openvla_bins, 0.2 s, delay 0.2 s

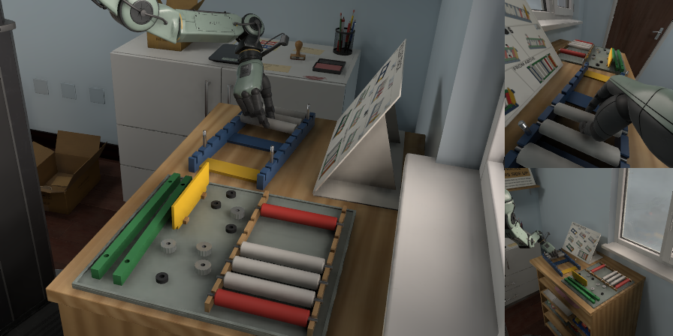R 41 -131 1491, 36 88 31, -38 44 -81, 11, tips 20 36 148, 21 76 150, 8 54 76, -14 52 67. Base. Camera 668, 4 -87 -49

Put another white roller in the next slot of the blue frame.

128 129 128 128 128 128 27 128 125 128 128 130 128 128 128 128 128 128 128 128 128 128
